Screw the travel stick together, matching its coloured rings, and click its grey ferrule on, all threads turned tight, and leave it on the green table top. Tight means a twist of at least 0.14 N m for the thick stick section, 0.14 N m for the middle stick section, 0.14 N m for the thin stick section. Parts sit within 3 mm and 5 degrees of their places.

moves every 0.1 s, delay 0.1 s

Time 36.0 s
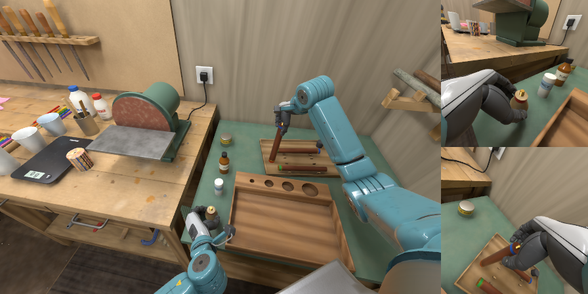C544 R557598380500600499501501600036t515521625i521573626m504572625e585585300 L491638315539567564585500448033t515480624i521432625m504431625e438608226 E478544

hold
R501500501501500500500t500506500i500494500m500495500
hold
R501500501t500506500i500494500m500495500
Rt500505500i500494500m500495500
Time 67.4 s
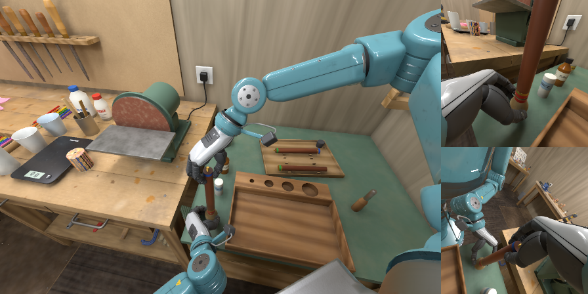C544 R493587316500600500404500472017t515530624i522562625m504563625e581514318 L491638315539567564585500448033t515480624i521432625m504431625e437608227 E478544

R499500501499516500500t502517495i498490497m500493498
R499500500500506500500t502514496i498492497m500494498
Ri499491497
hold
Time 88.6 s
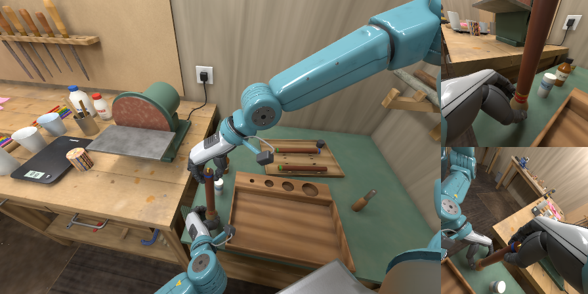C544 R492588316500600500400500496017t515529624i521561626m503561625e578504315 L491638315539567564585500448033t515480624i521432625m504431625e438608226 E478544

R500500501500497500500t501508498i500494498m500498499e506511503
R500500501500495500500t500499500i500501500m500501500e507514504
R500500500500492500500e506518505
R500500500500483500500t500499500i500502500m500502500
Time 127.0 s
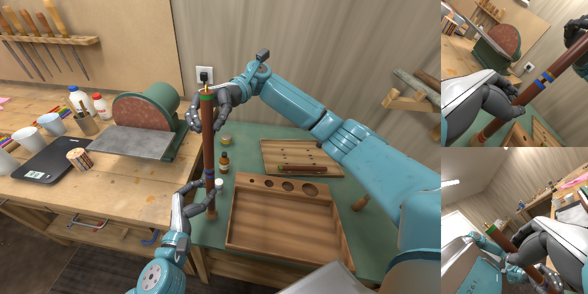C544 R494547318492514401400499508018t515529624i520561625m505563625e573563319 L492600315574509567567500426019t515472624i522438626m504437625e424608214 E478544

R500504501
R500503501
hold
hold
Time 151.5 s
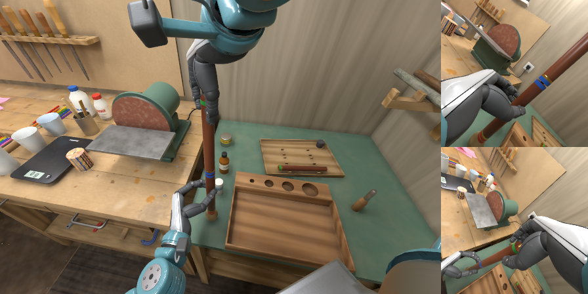C544 R494538316498600501448498586035t515522625i521572626m504572626e581489305 L492599315574508567567500426019t515473624i521439626m504438625e424608214 E478544

R500500500500447499500e530537513
R501500501500447500500
R501500500501447500500
R500501500501447500500
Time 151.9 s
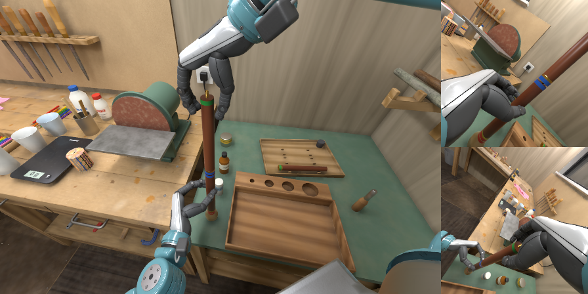C544 R494537315498600500406498534035t515522625i521572626m504572626e589501309 L492599315574508567567500426019t515473624i521439626m504438625e424608214 E478544

R500501501501447500500e486519516
R500501501501447500500
R500500500501453500500
R500501499501463500500
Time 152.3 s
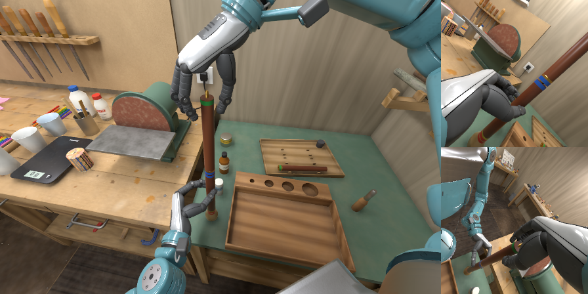C544 R494538316498600500409498460035t515522625i521572626m504572626e584511316 L492599315574508567567500426019t515473624i521439626m504438625e424608214 E478544

R500500500501478500500
R501500500501491500500
R501500500
hold
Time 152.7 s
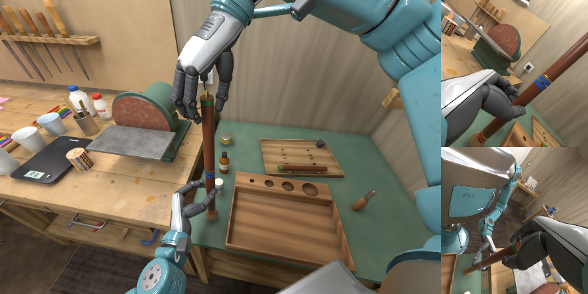C544 R494538315498600501423499436035t515522625i521572626m504572626e577514319 L492599315574508567567500426019t515473624i521439626m504438625e424608214 E478544

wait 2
Rt500502500i500498500m500499500
R500500501500501500500t500506500i500493500m500494500
R500500500500502499500
Rt500506500i500493500m500494500
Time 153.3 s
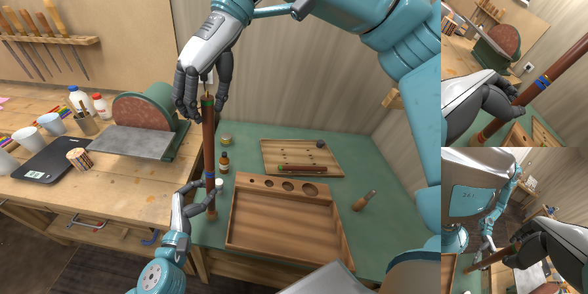C544 R494538315498600501423499436030t515524625i521569626m504570626e577514319 L492599315574508567567500426019t515473624i521439626m504438625e424608214 E478544

R500500500500501500500t500505500i500493500m500494500
Rt500502500i500493500m500494500
R500501501500501500500t500499499i500497499m500494499
R500501501500501500500t500503499i500496499m500499499
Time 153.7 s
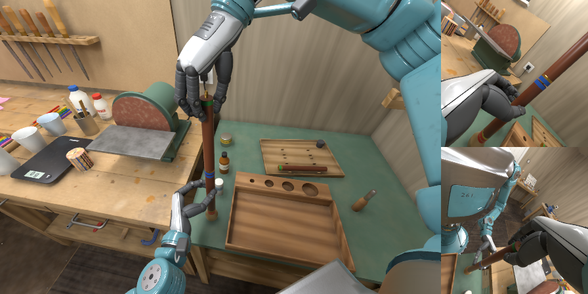C544 R494538315498600501422499438018t515528625i521561626m505561626e577514319 L492599315574508567567500426019t515473624i521439626m504438625e424608214 E478544

R500500500500502500500t501512497i499493498m500498499
R500500500500505500500t502520494i499488496m500496498
R500500500499509500500t502524492i499485494m500493497
R500500501499519500500e514494493
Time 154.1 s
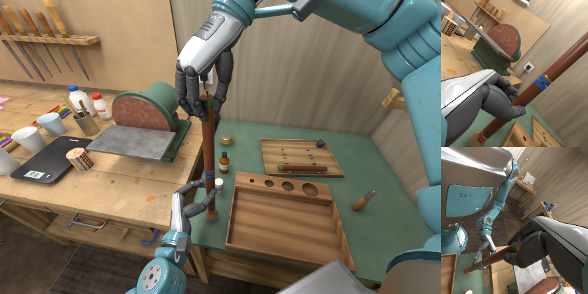C544 R494538315499600501418499443015t515530624i521560626m504561625e579513319 L492599315574508567567500426019t515473624i521439626m504438625e424608214 E478544

R500500501500529500500t503522493
R500500500500541500500t504522493
R500500501499550500500e523480481
R500500501499554501500
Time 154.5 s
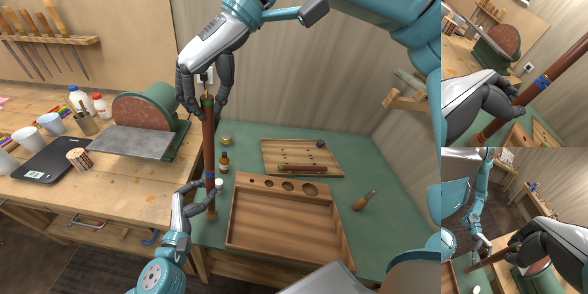C544 R494538315499600501402499478015t514530624i522559625m504561625e585510315 L492599315574508567567500426019t515473624i521439626m504438625e424608214 E478544

R500500500499554501500
R499500500499554501500
R499500501499555501500e480464486
R499500502498557501500 Lt500460482m501512495
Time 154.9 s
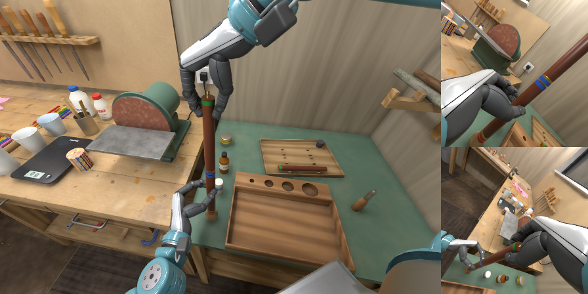C544 R494538316499600500421499562015t514530624i522559626m504561625e586495306 L492599315574508567567500426019t515473624i521439626m504438625e424608214 E478544

R500500502498558501500t505522493e458459483
R500500501499559500500
R500500501499559500500
R500500501499558500500e446476483
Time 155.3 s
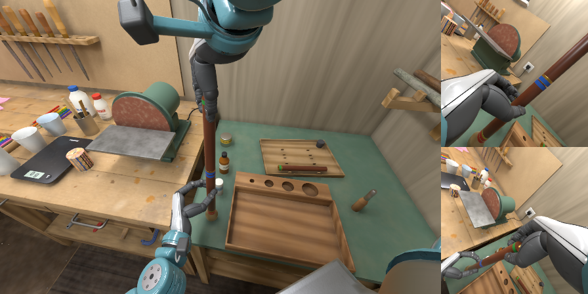C544 R494538316498600500484500599015t514530624i522559626m504561625e572482301 L492599315574508567567500426019t515473624i521439626m505438625e424608214 E478544

R500500501500558500500
R500500500500559500500
R500500500499558501500e457498491
R500500501499550501500
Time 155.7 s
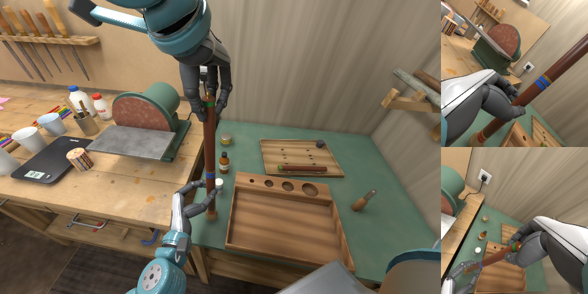C544 R495538316498600500572501569015t514530624i522559626m504561625e546475294 L492600315574508567567500426019t515473624i521439626m505438625e424608214 E478544

R501500500500539500500
R501500500500524500500
R500500500500510500500t505522493
hold
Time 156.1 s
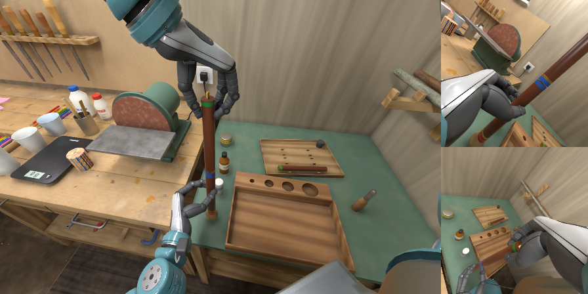C544 R495538316498600501596502528015t514530624i522559626m504561625e540476294 L492600315574508567567500426019t515473624i521439626m505438625e424608214 E478544

hold
R500500501500498500500t504516495i498489496m500495498
R500500501500496500500t501505499i499497499m500499499
R500500500500494500500t500499500i500501500m500501500
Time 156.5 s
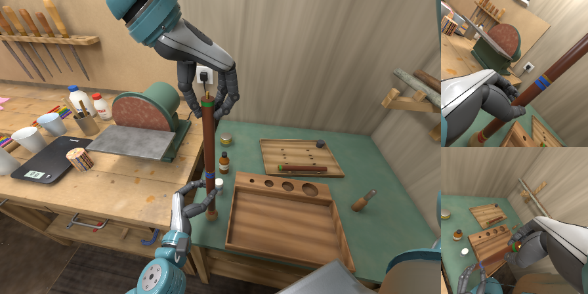C544 R495538316498600501596502527015t515530624i521560626m504561625e540476294 L492600315574508567567500426019t515473624i521439626m505438625e424608214 E478544

R500500500500491500500t500499500i501501500m500502500
R500500501500483500500t500498500i501501500m500502500
R500500501500473500500t499498500i500502500m500503500
R499501501500459500500t499494500i500508500m500506500e526496501
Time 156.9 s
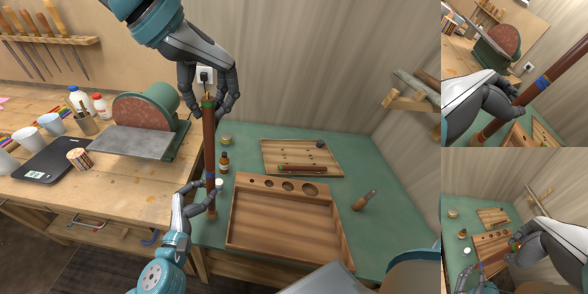C544 R495538316498600501591502541019t515528625i522562626m504563625e542476294 L492600315574508567567500426019t515473624i521439626m505438625e424608214 E478544

R499501500501447500500t500493500i499509500m500508500
R500500500501442500500t500496500
R500499500501442500500m500503500
R499500500501442499500t500501500e552519515
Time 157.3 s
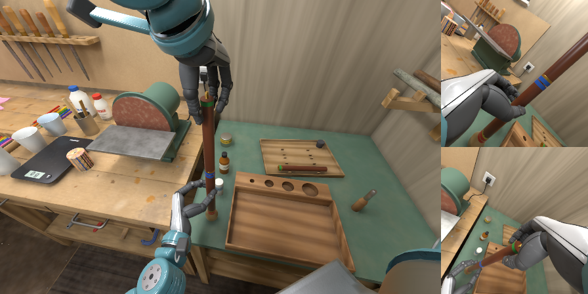C544 R494538316498600500532501595034t515522625i521571626m504571625e562478298 L492600315574508567567500426019t515473624i521439626m505438625e424608214 E478544

R499500500501442499500
R500500500501441500500e552535517
R501501500501442500500
R501501500501444500500
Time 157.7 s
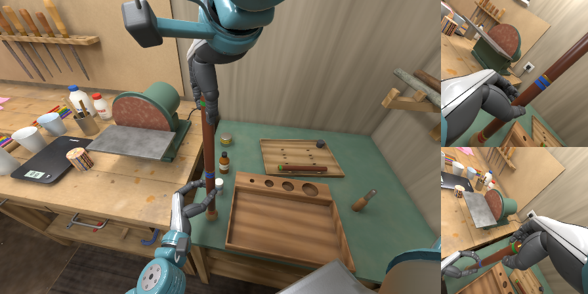C544 R494538316499600500458499591034t515522625i521571626m504571625e578487303 L492599315574508567567500426019t515473624i521439626m505438625e424608214 E478544

R500501500500446499500
R500500500500446499500e513531512
R500500501501446500500
R500500501501445500500
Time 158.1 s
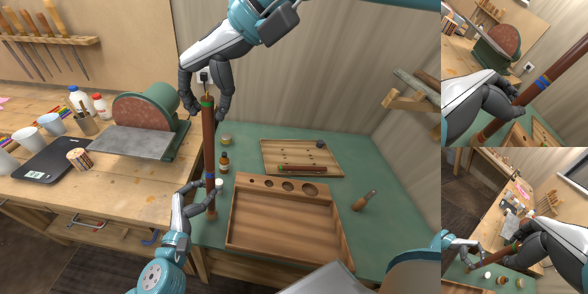C544 R494538315499600501403499523034t515522625i521571626m504571625e589505311 L492599315574508567567500426019t515473624i521439626m505438625e424608214 E478544

R501501500501443500500
R500501500501449500500e472515518
R500501500501460500500
R500500500501475500500
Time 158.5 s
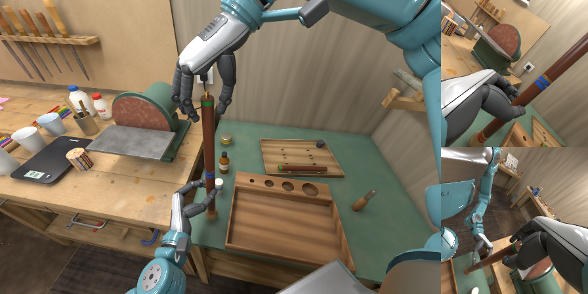C544 R494538315498600501413499450034t515522625i521571626m504571625e580513318 L492599315574508567567500426019t515473624i521439626m505438625e424608214 E478544

R500500500500489500500
hold
hold
hold
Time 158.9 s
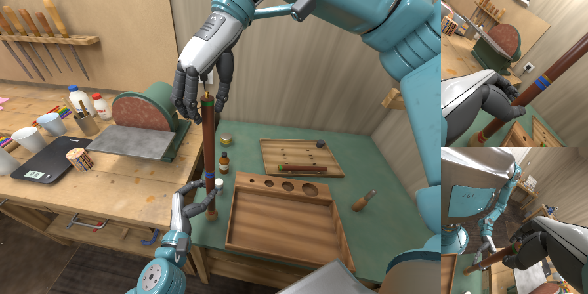C544 R494538315498600500423498437034t515522625i521571626m504571625e577514319 L492599315574508567567500426019t515473624i521439626m505438625e424608214 E478544

hold
Rt500502500i500497500m500499500
R500501501501501500500t500506500i500493500m500495500
R500501501501502500500i500493500
R501500500500502500500t500505500i500492499m500495500
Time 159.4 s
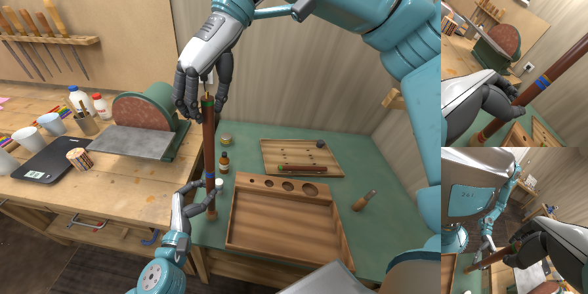C544 R494538315498600501422499438024t515527625i521565626m504568625e578513319 L492599315574508567567500426019t515473624i521439626m505438625e424608214 E478544

R501500500t500505500i500492499m500495500
R500500500500501500500t500505500m500495500
Rt500500499i500499500m500495500
R500501501500501500500t500500499m500495500
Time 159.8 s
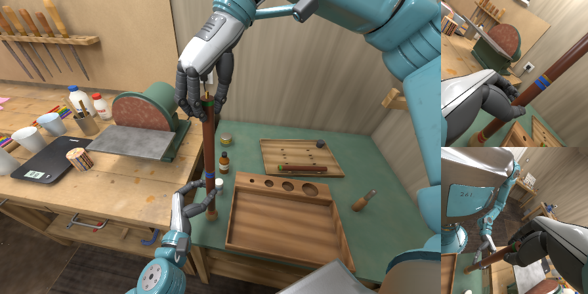C544 R495538315498600501421499439018t515529625i522561626m504562625e578513319 L492599315574508567567500426019t515473624i521439626m505438625e424608214 E478544

R500501501500502500500m500497500 Li498528486m499512495
R500500501500505500500t501511498i499493498m500499499
R500500500500509500500t502518496i499489497m500497498
R500500500499519500500t502518495i499489496e514492492
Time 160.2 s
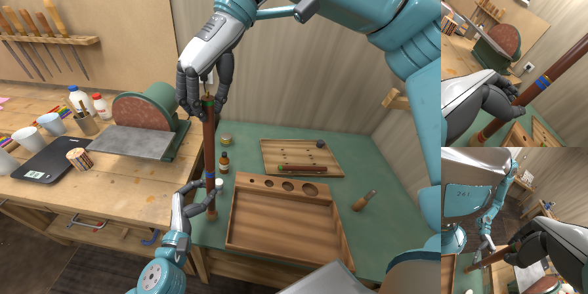C544 R495538315498600501416499445016t514530624i521561626m504561626e580513318 L492600315574508567567500426019t516473624i523439626m504438625e424608214 E478544

R499500501499530500500m501495497
R500500501499542500500i499488496
R500500501499551500500
R499500500499555501500t503518495m500494498e513475481
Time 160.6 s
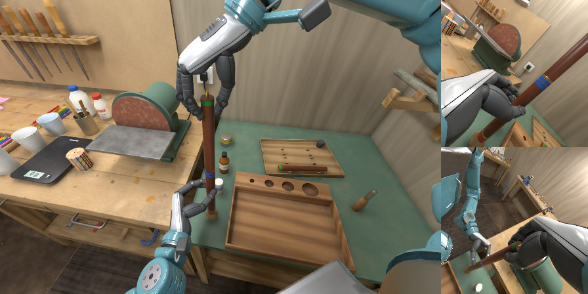C544 R495538315499600501400499500015t514530624i521560626m504561625e588507312 L492599315574508567567500426019t516473624i523439626m503438625e424608214 E478544

R499500500499555501500t503521493i499486494m500493497
R499500501499555501500t503522493i499485494
R499500502499557501500e477460484
R499500502499558501500t504522493
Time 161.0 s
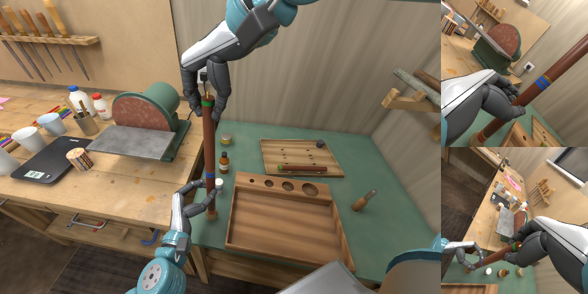C544 R494538316499600500431499573015t513530624i522560625m504561625e585493305 L492600315574508567567500426019t516473624i523439626m503438625e424608214 E478544

R499500501499558500500e457459483
R500500501499557500500
R500500501499557501500e448471482
R500500501499557501500
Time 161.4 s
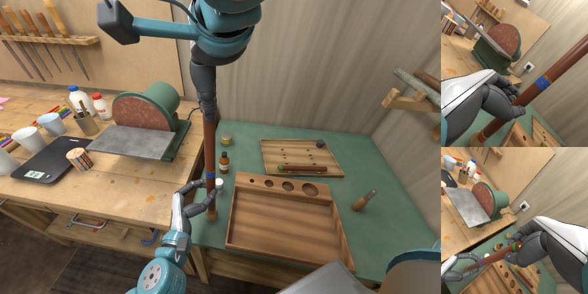C544 R494538316498600500508501600015t514530624i522560625m504561625e565478298 L492600315574508567567500426019t516473624i523439626m503438625e424608214 E478544

R500500501499557500500
R500500501499557500500e453493488
R501500500500556500500
R501500500500546500500
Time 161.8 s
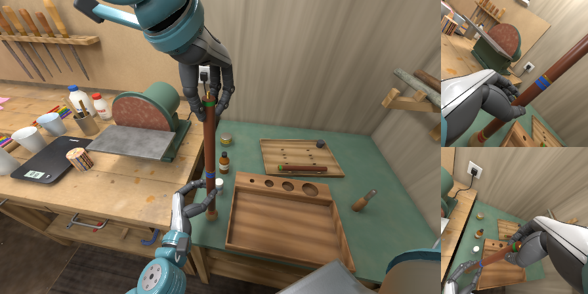C544 R495538316498600500580502560015t514530624i522560625m504561625e546475293 L492599315574508567567500426019t516473624i523439626m503438625e424608214 E478544

R500500500500534500500
R500500501500519500500t506522493
R500500500
hold
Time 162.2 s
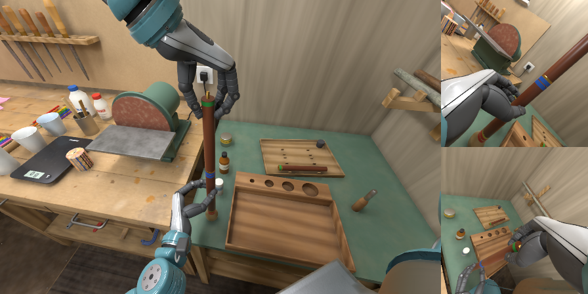C544 R495538316498600500595502532015t514530624i522560625m504561625e540476293 L492599315574508567567500426019t516473624i523439626m503438625e424608214 E478544

hold
R500500501500498500500t504518495i499488496m500495498
R500500501500497500500t501507498i499495498m500498499
R500500500500495500500t500499500i500501500m500501500
